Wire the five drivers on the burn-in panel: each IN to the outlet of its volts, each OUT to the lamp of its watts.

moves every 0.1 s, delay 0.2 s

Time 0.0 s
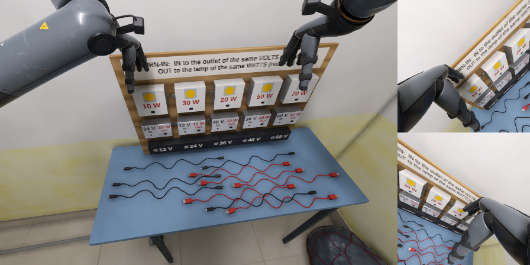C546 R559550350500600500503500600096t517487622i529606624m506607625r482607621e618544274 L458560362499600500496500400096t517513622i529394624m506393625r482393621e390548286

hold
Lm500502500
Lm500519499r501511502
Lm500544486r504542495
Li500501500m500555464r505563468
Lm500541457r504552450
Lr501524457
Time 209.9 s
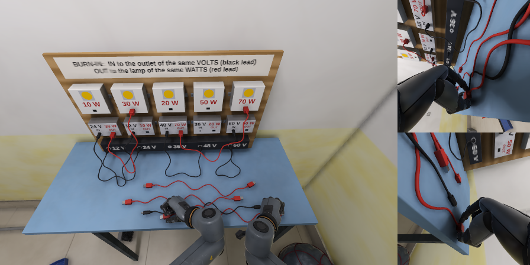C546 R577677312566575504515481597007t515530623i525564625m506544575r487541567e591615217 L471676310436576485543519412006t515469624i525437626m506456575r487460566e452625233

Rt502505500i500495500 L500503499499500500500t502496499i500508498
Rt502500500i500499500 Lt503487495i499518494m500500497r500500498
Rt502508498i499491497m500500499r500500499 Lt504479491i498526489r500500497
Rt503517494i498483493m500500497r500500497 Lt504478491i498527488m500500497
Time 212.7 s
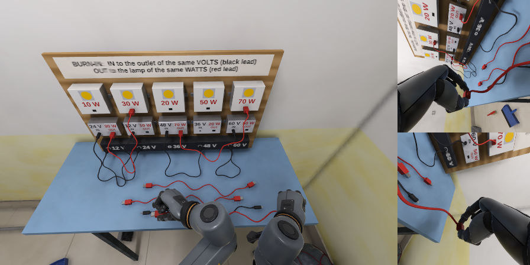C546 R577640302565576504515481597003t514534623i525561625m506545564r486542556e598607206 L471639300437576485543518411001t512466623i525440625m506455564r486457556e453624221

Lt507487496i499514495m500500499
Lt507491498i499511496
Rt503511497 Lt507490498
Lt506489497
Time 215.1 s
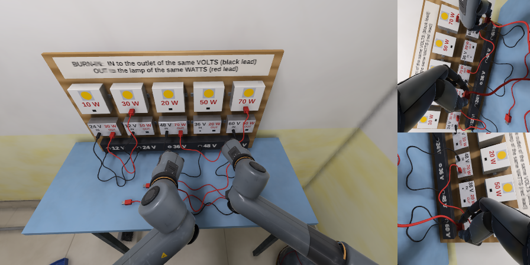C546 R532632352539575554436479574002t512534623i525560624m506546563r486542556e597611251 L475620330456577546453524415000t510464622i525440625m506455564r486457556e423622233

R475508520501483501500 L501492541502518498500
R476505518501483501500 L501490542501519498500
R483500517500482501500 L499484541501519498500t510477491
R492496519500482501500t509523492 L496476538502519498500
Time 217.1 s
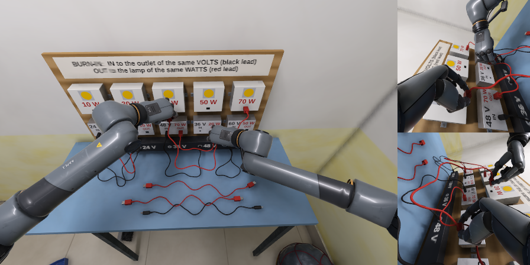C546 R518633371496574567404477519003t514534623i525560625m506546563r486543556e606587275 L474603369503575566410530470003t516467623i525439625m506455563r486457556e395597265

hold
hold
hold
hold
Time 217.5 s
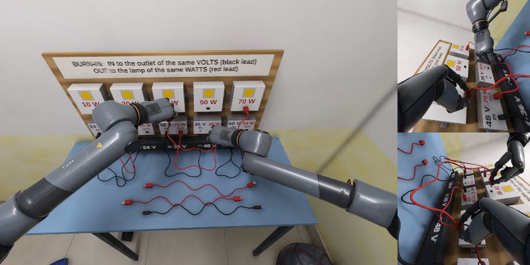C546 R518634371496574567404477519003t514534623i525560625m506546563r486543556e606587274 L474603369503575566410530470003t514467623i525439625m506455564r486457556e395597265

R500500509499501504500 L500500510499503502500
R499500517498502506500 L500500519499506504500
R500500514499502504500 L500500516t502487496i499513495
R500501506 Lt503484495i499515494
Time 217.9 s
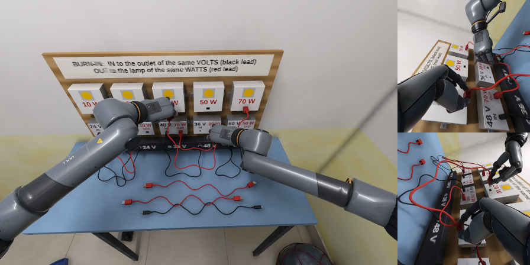C546 R518633375493575566406473520003t514534623i525560625m506546563r486543556e605587277 L474603373504576565408527474003t514466623i525439625m506455564r486457556e395593270

L500499499500500501500t503486496i499513496
Lt504488497i499511497
hold
Lt504489497i499512496
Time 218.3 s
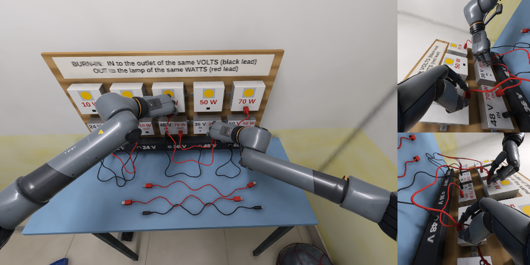C546 R518634376493575566406472521003t514534623i525560625m506546563r486543556e604588277 L474603374503576565407526474002t513466623i525439626m506455564r486457556e395592271

hold
R500501501 L500500502
hold
hold
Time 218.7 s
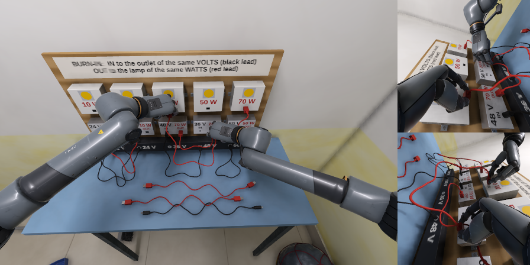C546 R518634376493575566406472521003t514534623i525560625m506546563r486543556e604588276 L474603374503576565407526474002t513466623i525439626m506455564r486457556e395592271

hold
hold
hold
hold
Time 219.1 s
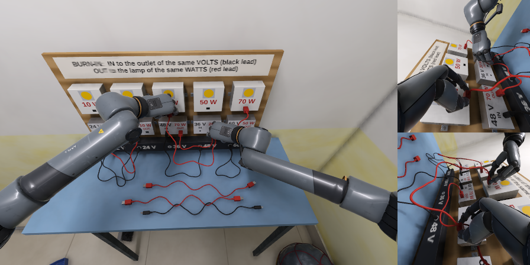C546 R518634376493575566406472521003t514534623i525560625m506546563r486543556e604588277 L474603374503576565407526474002t513466623i525439626m506455564r486457556e395592271

R500500500
hold
hold
hold
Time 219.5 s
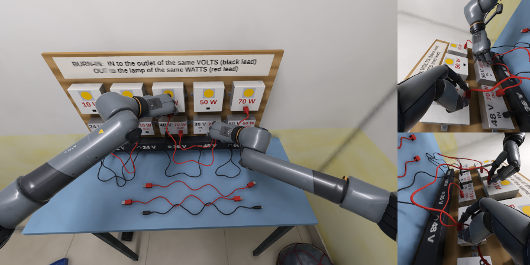C546 R518634376493575566406472521003t514534623i525560625m506546563r486543556e604588277 L474603374503576565407526474002t513466623i525439626m506455564r486457556e395592271

hold
hold
hold
hold
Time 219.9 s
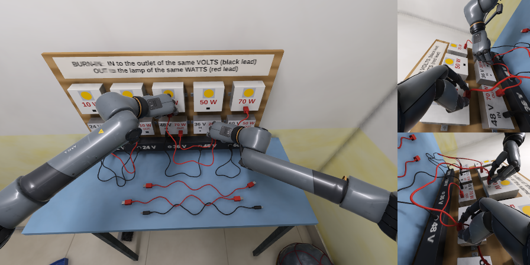C546 R518634376493575566406472521003t514534623i525560625m506546563r486543556e604588277 L474603374503576565407526474002t513466623i525439626m506455564r486457556e395592271

hold
R500499501499501501500 L500500501499499497500
R500499503 L499500502499498494500
R499499504501501501500 L499500502501499495500
R499500504504500501500 L500500503504500498500
R500501503505500500500 L500501503505500500500
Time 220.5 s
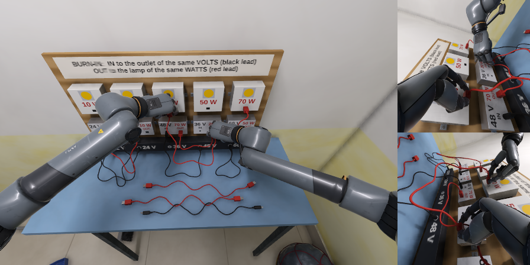C546 R518634377493575566407471522003t514534623i525560625m506546563r486543556e603589277 L474603375506576565409531473002t513466623i525439626m506455564r486457556e395593270

R500501504505500500500t504515496i499486495 L501502503505500500500
Rt504517495i499483494m500499501 L501502504
R500501504t504520493i498481492 L500501504t502486496i499514495
Rt504522492i498479491 Lt503484495i499516494
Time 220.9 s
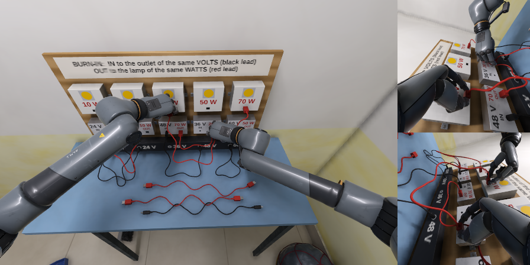C546 R517634379492571570407469521003t514533623i525560625m506546563r486543556e602593275 L474603376507572569409533475002t513466623i525439626m506455564r486457556e396595270

Rt505524491i498477490 Lt503481493i499519492
Rt506525490i498476489 Lt504479492i498521491
Lt505477491i498522490
Lt506476491i498523490
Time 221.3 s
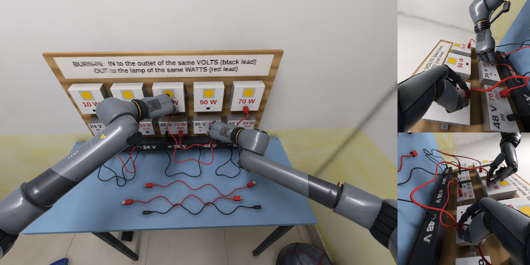C546 R517634379492570571407469521002t513534623i525559625m506545564r486543556e602593275 L474603377507572570409533475002t512466623i525440625m506455564r486457556e396595270

hold
hold
R499501504501500500500t507530487i498472485 L501502504501500500500t507471487i497528486
R499502505503500500500t507531486i497470484 L501502505502500500500t508469486i498529485
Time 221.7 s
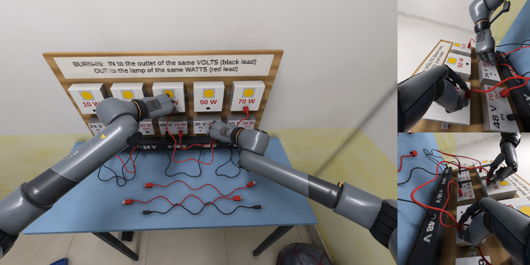C546 R517634379492570571407469521002t513534623i525559625m506545564r486543556e602593275 L474603377507572570409533475001t511466623i525441625m506455564r486457556e396595270

R499502507504500500500 L501502506504500501500
R499502508505500500500t508532486 L501503508505500501500
R499503510506500500500 L500504510506500500500
R499504511506500501500 L500504512506500500500
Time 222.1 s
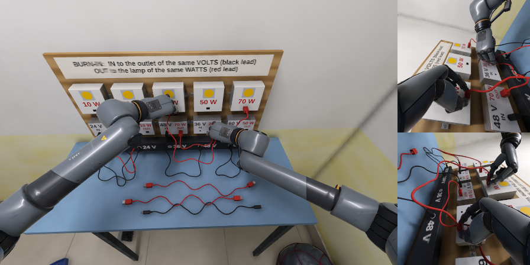C546 R517634380493568573407469520001t512534623i525558624m506545564r486543556e600596274 L474603377506569572409534476001t511465623i525441625m506455564r486457556e397597269

R499504513505500501500 L500504514504500500500
R500504515 L500505514503501500500
R500504516 L500505515
R500504517 L500504516
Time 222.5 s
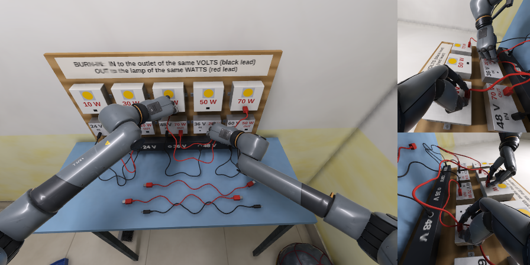C545 R517634382492562578407466517001t512533623i524558624m506545564r486543556e597601273 L474604379506564577409536478001t511466623i525441625m506455564r486457556e398599270

L500504517t509470487i498530484
hold
R500504513
hold
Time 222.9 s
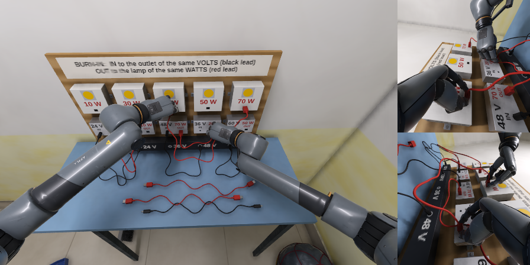C545 R517634383492562578407466517001t512534623i524558624m506545564r486543556e597601274 L474604381507563578409536479001t512466623i525442625m506455564r486457556e398598271

hold
R500503509t508529488i498474487r500499501 L500503508t505484495i499516494
R500502505t506515495i499488494m500499505r500498504 L500502504500499500500t499500500i500501500
R500501503t505498500i500504500m500501507r500498506 L500501502t500501500i500499500
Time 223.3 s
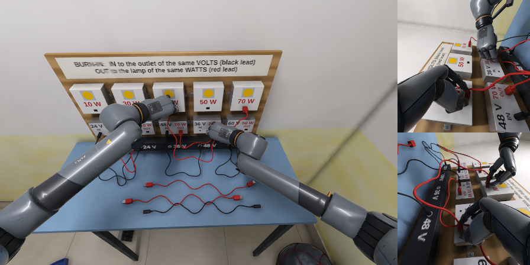C545 R517634383492562578407466517001t512534623i524558624m506545564r486543556e597601273 L474604381507563578409536479001t512466623i525441625m506455564r486457556e398599270

R500501501t505492501i501510501m500500510r500497507 L500501501500500500500t500501500i500499500
R500500498t505491501i501510501m500500507r500499507 L500500498t501501500i500498500
R499499494t504492501i501508501 L500499494t501502500i500498500
R500496489500500501500t501497500i500502500 L500496488t503508500i501493499m500501504r500501504
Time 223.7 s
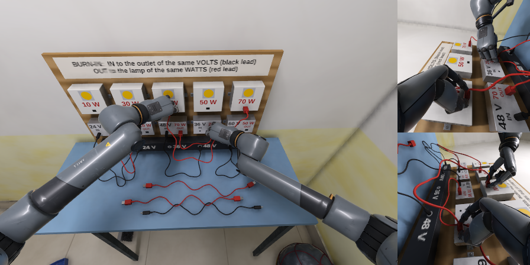C546 R517634380492562578407466517009t516529623i525565625m506544572r487540563e597601269 L474603378506563578409536479005t511468623i525439625m506455564r486457556e398599266

R501493483t499500500i500499500 L501493483t504507500m500500506r500501505
R501489477 L501489478t504504501m500500506r500501505
R501487474 L502486474500499500500m500500506r500501506
R499489478499505500500 L504489475499493500500m500501505r500501505
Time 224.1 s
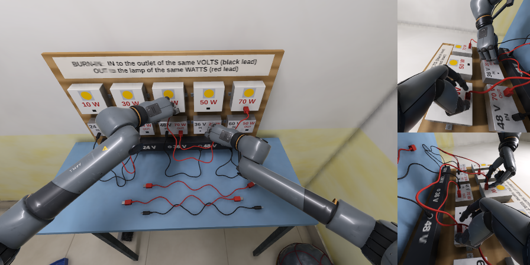C546 R517632375492562578408465517016t517524624i525568625m506544575r487540567e601602264 L474601373506563578409536479014t514475623i525433624m506456568r487458560e396600262

R498491483498510499500 L506492479497485500500t501500500i500500501r500501504
R499490483497513500500 L509491477497481500500m500500502
R500487481497514500500 L513488473497481500500r500500501
R500484479497513500500 L517488469497481500500
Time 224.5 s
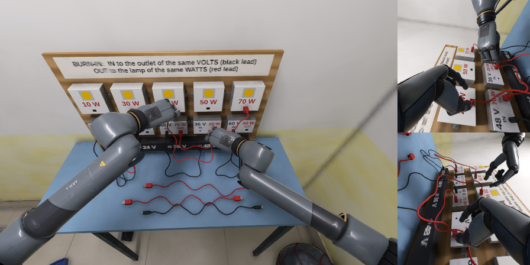C546 R517627366499563577410466527015t517525624i525568625m506544575r487540567e599607256 L476597362496565576413535465015t516475624i525432625m506456574r487460566e405610257

R501481478498513499500 L518492467497481500500
R504479477498514499500 L513507469497481500500
R509481478497514500500 L505524472497480500500
R517491480497513500500 L494538480497480500500
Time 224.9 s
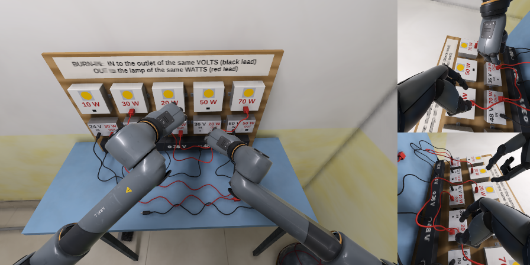C546 R518620356514566573417468545015t517525624i525568625m506544575r487540567e593614249 L481593349476568570427534441015t517475624i525432625m506456574r487460566e420618254

R524503482497513499500 L485544489497481500500
R528515487497513499500 L479548495497482500500
R529524492497513500500 L476549498497482500500
R528532495497513500500e497503477 L474549500497481500500
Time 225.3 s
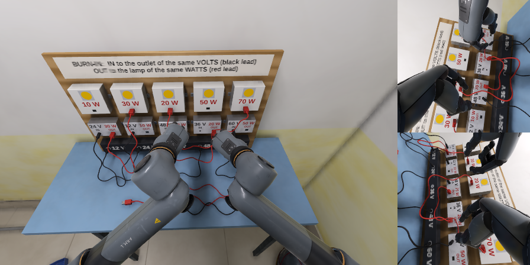C546 R527618348528570566427470562015t517525624i525568625m506544575r487540567e592616240 L477609341458571557447532421015t517475624i525432625m506456574r487460566e425622242

R528535496498513499500 L473549501496481500500e505502488
R528538497498513499500 L474548502496481500500e506502493
R527542497497513500500 L473548503497481500500
R526544497497513500500 L473548503497482500500
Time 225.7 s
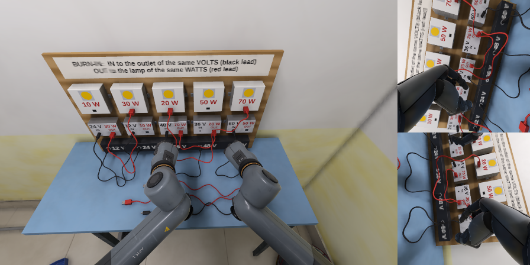C546 R540632345540572557441473576015t517525624i525568625m506544575r487540567e590618230 L465631341445573539471527408015t517475624i525432625m506456574r487460566e427623235

R526546497497513499500 L473548502497482500500
R522545498497513499500 L476545503497481500500
R518542499497513500500 L480541503497481500500e515503514
R512534500498513500500 L487533503497482499500e509501522
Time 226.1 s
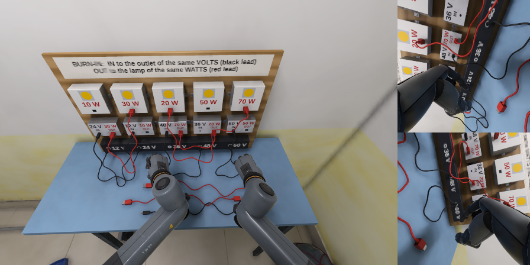C546 R552651344550574544457477587015t517525624i525568625m506544575r487540567e583620225 L453651341436575519498523403015t517475624i525432625m506456574r487460566e433624236

R507526501498512500500 L492525503497483499500e505499526
R502514501498507500500 L496513502498489500500e503498519
R500504500499503500500
R500499499
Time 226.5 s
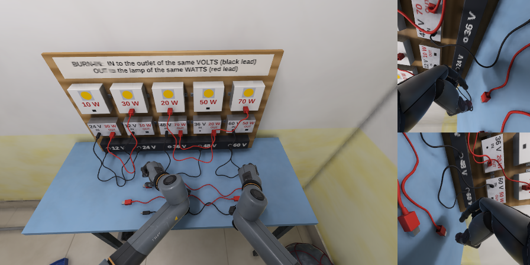C546 R556665343557576532473480594015t517525624i525568625m506544575r487540567e577622226 L448665341434575499524519405015t517475624i525432625m506456574r487460566e435624245

hold
hold
hold
hold
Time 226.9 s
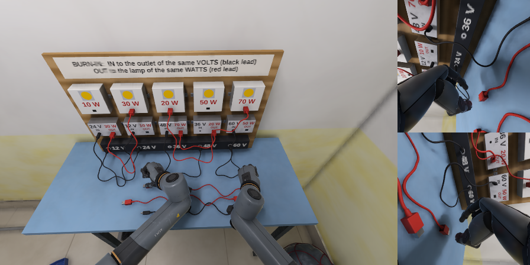C546 R556665343557576531475481595015t517525624i525568625m506544575r487540567e576623227 L448665342434575498525519405015t517475624i525432625m506456574r487460566e435624245

R500499499 L500500500
hold
hold
hold
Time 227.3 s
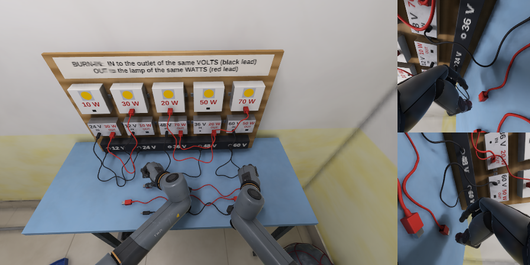C546 R556665343557576531474481595015t517525624i525568625m506544575r487540567e576622226 L448665341434575498525519405015t517475624i525432625m506456574r487460566e435624245

hold
R500513501500501500500 L500514501500498500500e497498509
R500526501500503500500 L500526502500496500500e499498514
R500526501 L499525502500496500500e502499510
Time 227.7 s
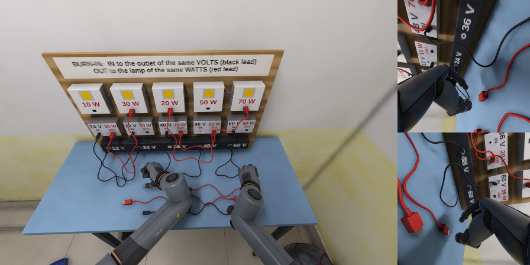C546 R556667343558576531475481595015t517525624i525568625m506544575r487540567e576623227 L448667342434575497526519405015t517475624i525432625m506456574r487460566e435624247

R500519500 L500518501
R500513499 L501512500
R500509499 L501509499
hold
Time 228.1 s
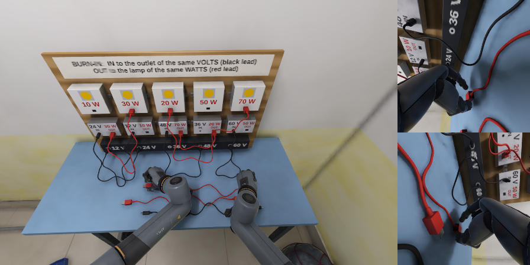C546 R556676343558576529477481595015t516525624i525568625m506544575r487540567e574623228 L448676342434575495529519406015t516475624i525432625m506456574r487460566e436623249

Rt502500500 Lt502501500
Rt503499500 Lt503502501
Rt504499500 L498504500t504503501
R502504500t504502500i500497500 Lt504499501i500504500
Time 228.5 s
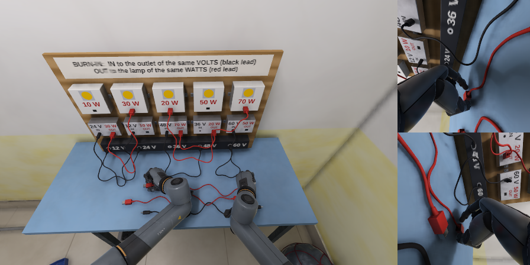C546 R556676343558576530477481595014t514526623i525568625m506544575r487540567e574623229 L448676342434575495529519406013t514474623i525432625m506456574r487460566e437623250

Rt503504501i500495500 Lt503496501i500506500
Ri499495500 Li499507499
Rt502504501i499494500 Lt502495500i499507499
Rt502506500i499494500 Lt502494500i499506500
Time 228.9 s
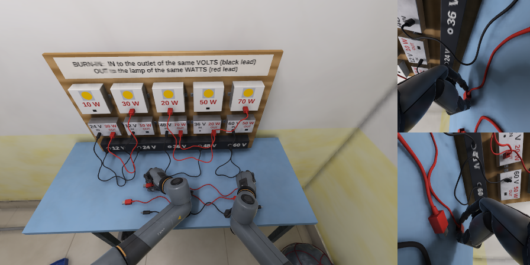C546 R556676344558576530477481595010t514528624i525564625m506544575r487540567e574623229 L448676342434575495529519406008t514471624i525437625m506456574r487460566e436624251

Rt503507500i500494500 Lt503493500
Rt503505500 Lt503494499i500504499
Rt503511497i499491496m500500499r500500499 L498504500t503485495i499512495m500500498r500500498
Rt504519493i499482492m500500497r500500497 Lt504476491i498521490m500500497r500500497
